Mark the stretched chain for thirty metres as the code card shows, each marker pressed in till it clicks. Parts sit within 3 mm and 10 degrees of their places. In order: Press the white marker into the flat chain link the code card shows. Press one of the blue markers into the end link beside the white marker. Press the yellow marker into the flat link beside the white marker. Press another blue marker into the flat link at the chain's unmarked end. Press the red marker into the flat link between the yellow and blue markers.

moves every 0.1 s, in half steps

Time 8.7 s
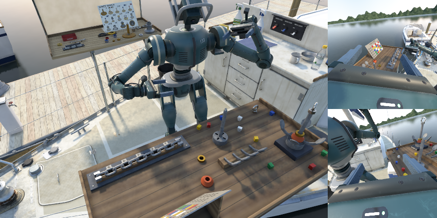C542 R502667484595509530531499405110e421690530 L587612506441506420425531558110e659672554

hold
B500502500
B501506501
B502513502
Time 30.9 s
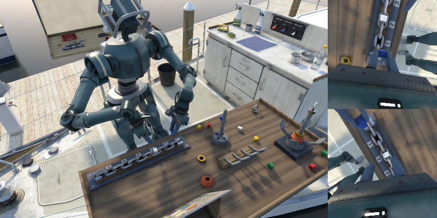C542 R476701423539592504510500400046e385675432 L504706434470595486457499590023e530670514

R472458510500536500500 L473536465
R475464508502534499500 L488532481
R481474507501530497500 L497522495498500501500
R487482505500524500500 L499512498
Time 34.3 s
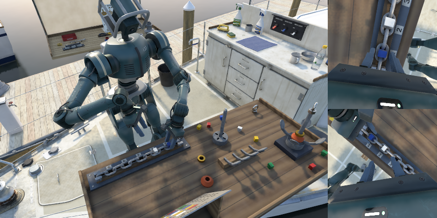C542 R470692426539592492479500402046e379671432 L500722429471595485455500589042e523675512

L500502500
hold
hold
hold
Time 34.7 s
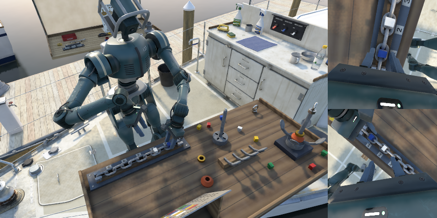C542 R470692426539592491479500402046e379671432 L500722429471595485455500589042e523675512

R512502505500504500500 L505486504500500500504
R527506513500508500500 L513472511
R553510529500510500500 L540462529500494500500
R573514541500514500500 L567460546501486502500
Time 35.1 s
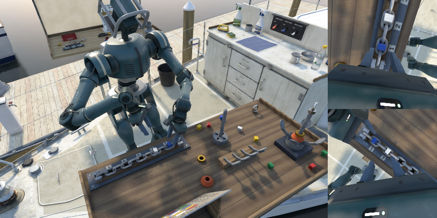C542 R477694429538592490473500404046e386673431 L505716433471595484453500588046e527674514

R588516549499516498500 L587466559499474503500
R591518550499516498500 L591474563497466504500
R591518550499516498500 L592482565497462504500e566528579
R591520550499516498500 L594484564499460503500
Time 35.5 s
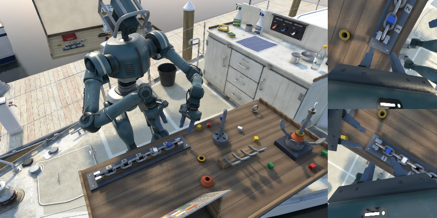C542 R496697440537592485462500408046e407678431 L525711446474594476433501574046e543679529

R590520548499516498500 L596488563499460503500
R590520548499516498500 L599488564499460503500
R588522549499516498500 L596492563497462504500
R589524550499514498500 L597492565496462502500
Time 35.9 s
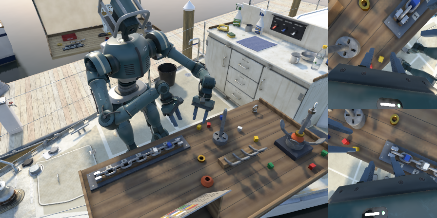C542 R515702450535592480451500413046e428680436 L545708460481593468414500552046e553681546

R588526549500514500500 L597492565498460501500
R588526547499516498500 L597494565498460501500e522504572
R588530547499516498500 L596496563496462502500
R585536546499516498500e576486551 L597496565496462502500
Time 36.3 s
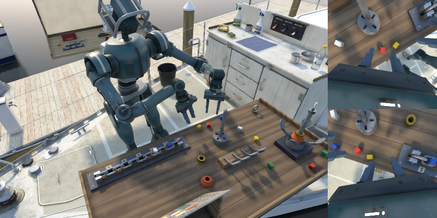C542 R534708460532592476441500419046e447680446 L565707473490592461403500525046e559682562

R572540539499516498500e562484546 L589496559498460501500
R559542530499516498500 L578496550498462501500
R539540518501512497500 L558498538497466499500
R521534510501510497500 L541498526497472499500
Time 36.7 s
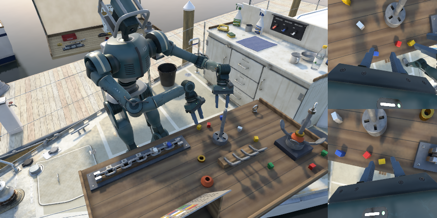C542 R545717466530591472433500426046e458679456 L580706483500591459400500499046e561680573

R508522503 L521500514500484500500
R503510501500504500500 L510498506500492500500
R500504500 L505500502
hold
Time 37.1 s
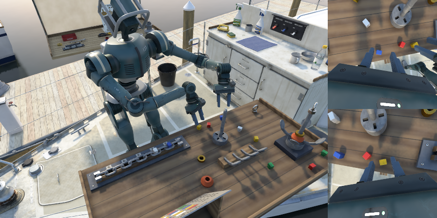C542 R545719466530591472431500427046e459680458 L583706485503591458400500493046e561680575

hold
hold
R500514500
R501530502500502500500
R502538504
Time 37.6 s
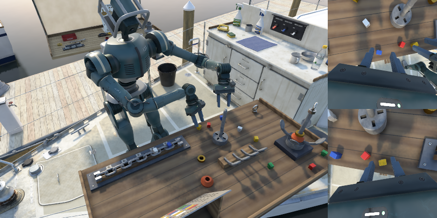C542 R546723466529591471431500428046e458681458 L583706485503591458400500493046e561680575

R502536504500500500493
R500530500500500500500e497504499
R500522500
R500510500
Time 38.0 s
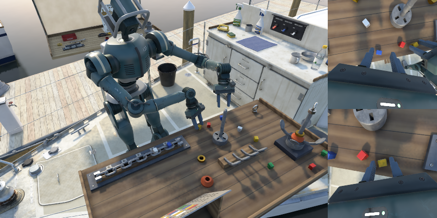C542 R546729466529591471431500428039e458682459 L583706485503591458400500493046e561680575

hold
R500500500
R500500500500500500461
hold
hold
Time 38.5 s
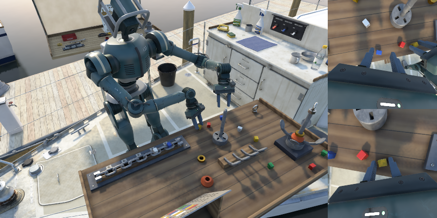C542 R546729466529591471431500428030e458683459 L583706485503591458400500493046e561680575

hold
hold
hold
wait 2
R497488499500494500500
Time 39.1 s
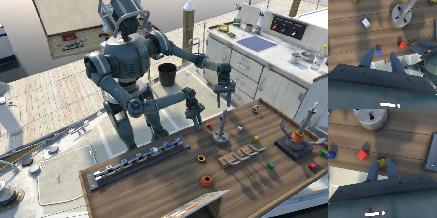C542 R546729466529591471431500428023e458683459 L583706485503591458400500493046e561680575

R492472493500488500500
R471454479500480500500
R450446465500472500500
R430452453501468502500
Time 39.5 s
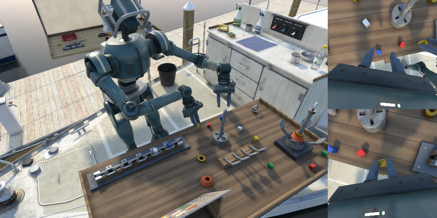C542 R540720463534591475441500419023e452680450 L583706485502591458400500493046e561680575

R420462447501468502500
R416472442501468502500
R415478441501466502500
R412484440501466502500
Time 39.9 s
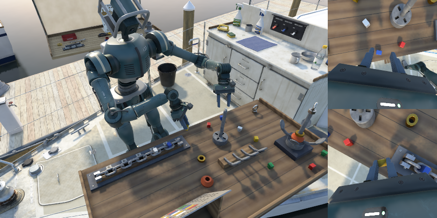C542 R523713451538591484462500407023e432678437 L583706485502591458400500493046e561680575

R413488441501466502500
R413490441501468502500
R412492440501468502500
R412494440500468500500
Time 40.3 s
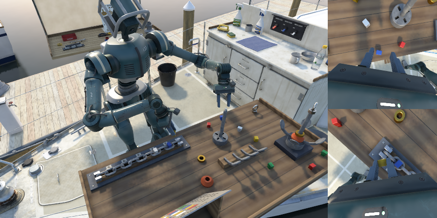C542 R505711438541591494485500401023e410675430 L583706485502591458400500493046e561680575

R413496441500468500500
R411498442501466502500
R411498441501466502500
R412502440501468502500
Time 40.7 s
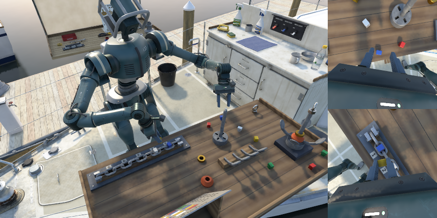C542 R486710426541591504509500400023e389671429 L583706485502591458400500493046e561680575

R413504441500468500500
R420506447500466500500
R431508455500466500500
R449510468501472502500
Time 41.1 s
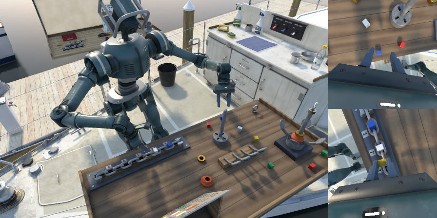C542 R469711415539591514532500405023e377667432 L582706485503591458400500493046e561680575

R466512477499478503500
R480510488498486501500
R493506495500492500500
hold
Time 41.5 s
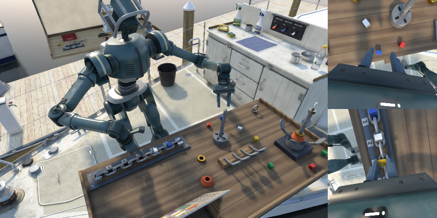C542 R464713412537591518543500410023e375667432 L583706485503591458400500493046e561680575

hold
hold
R500512500
R500522500500498500500
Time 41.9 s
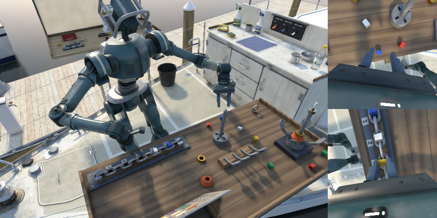C542 R465714412537591518543500410023e376667432 L583706485503591458400500493046e561680575

R501530497
R501530497
R500528500
R498524501
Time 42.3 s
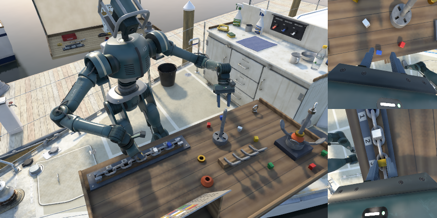C542 R465720412537591518544500410023e376669433 L583706485503591458400500493046e561680575

R500524500
R498528501
R498536501
R498544501
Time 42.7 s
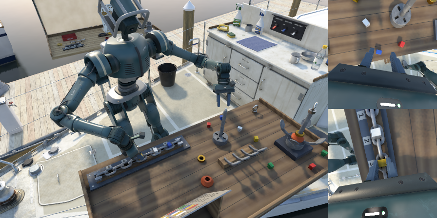C542 R465721412539590518544499410023e376670433 L582705485503591458400500493046e561680575

R499544503
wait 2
R499544503
R499540503
R499522503
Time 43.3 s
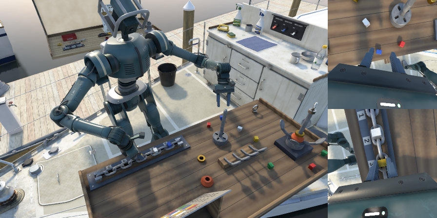C542 R465722412539590518544499410023e376670433 L582706485503591458400500493046e561680575

R501502502
R501498502500500504500 L501500497
R501496502
hold
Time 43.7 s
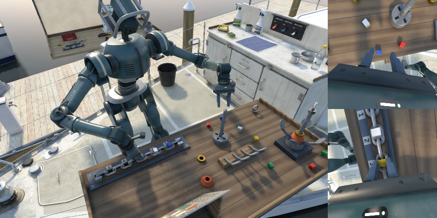C542 R465722412537591518544500410023e376670433 L582706485503591458400500493046e561680575

hold
R501496502499500503519
hold
hold
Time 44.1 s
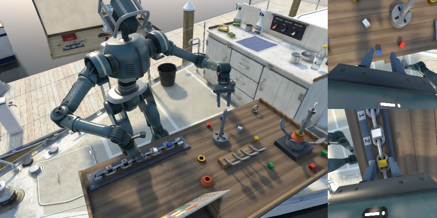C542 R465721412537591518544500410041e376670433 L583706485503591458400500493046e561680575

R497502499500500500500
hold
hold
hold
R506488503500500500504
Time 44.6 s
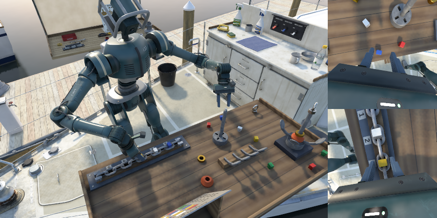C542 R465721412537591518544500410042e376669433 L582706485503591458400500493046e561680575

R515476508
R542468523500502500500
R566468540500506500500
R583474551502512499500
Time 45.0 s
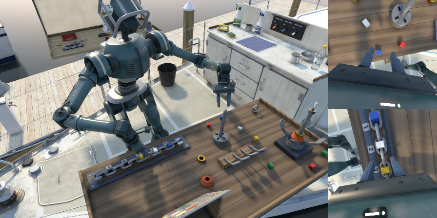C542 R472715416537591517543500410046e381670431 L582706485503591458400500493046e561680575

R589480555501514497500
R592488556501516497500
R592492556499516498500
R592496556499516498500
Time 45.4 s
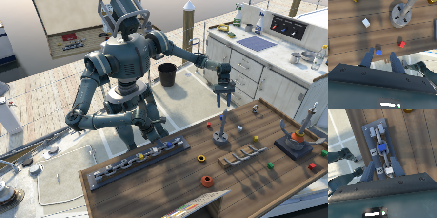C542 R491712428540591514532500405046e396673429 L582706485503591458400500493046e561680575

R592496556501516497500
R591498554501516497500
R591500554501516497500
R591500554498518496500
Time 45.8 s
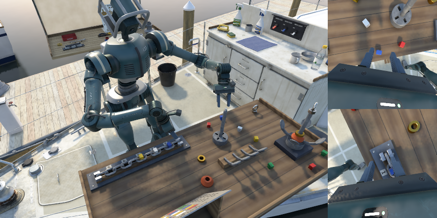C542 R511712439542590509521500402046e414676430 L582706485503591458400500493046e561680575

R589502555499518498500
R589502555501516497500
R591504554501516497500
R592506556498516496500
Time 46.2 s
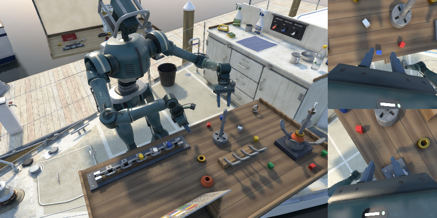C542 R530713451544590504509501400046e433677436 L582706485503591458400500493046e561680575

R590506557498516496500
R589508555498516496500
R588510551501516497500
R581510548501516497500
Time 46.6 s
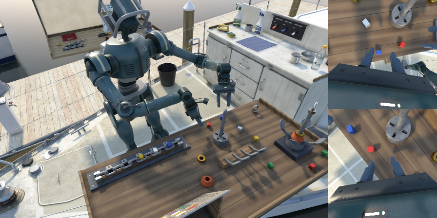C542 R549715462545589499497500400046e451676447 L582706485503591458400500493046e561680575

R569510541499516498500
R551512530498514496500
R534514518498510496500
R517512507499506498500
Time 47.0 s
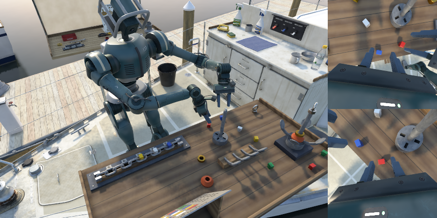C542 R560717469546589494487500401046e462674458 L583706485503591458400500493046e561680575

R506506503500504500500
hold
R500502500
hold
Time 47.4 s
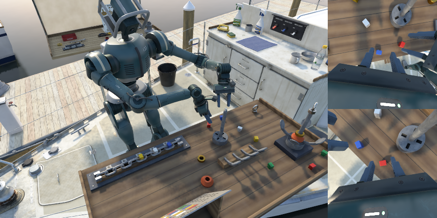C542 R561718470546589493485500401046e463674459 L582706485503591458400500493046e561680575

hold
R499516503502500499500
R497532504502502499500
R497540504
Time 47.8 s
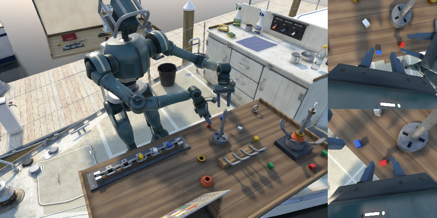C542 R561721470546589493485500401046e462676459 L582706485503591458400500493046e561680575

R499536503500502500493
R499532503500500500500
R500522500
R500512500
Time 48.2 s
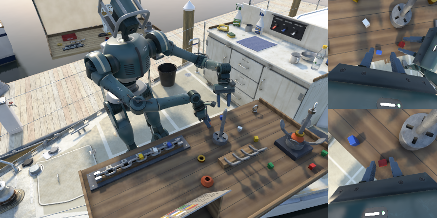C542 R561728470546588493484500401039e462679461 L582706485503591458400500493046e561680575

hold
hold
R500500500500500500461
hold
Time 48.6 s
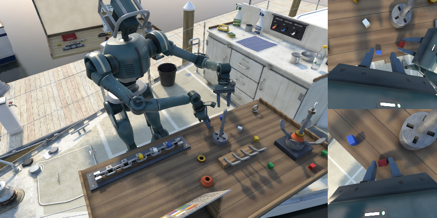C542 R561728470546588493484500401030e462679461 L582706485503591458400500493046e561680575

hold
hold
hold
hold
R500486500500494500500 L502522499
